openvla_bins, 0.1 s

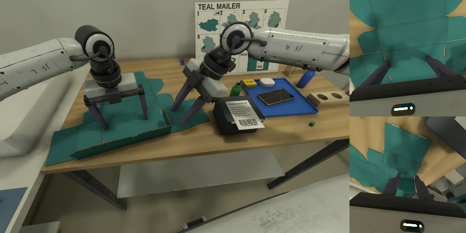R 13 -5 475, -46 65 60, 46 76 -47, 50. L -171 13 506, 0 65 76, 95 -24 21, 128. Base. Head -17 49. Camera 403, 0 -66 -75

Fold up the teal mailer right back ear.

132 116 133 136 115 104 21 128 128 128 128 128 128 255 128 128 128 128 128
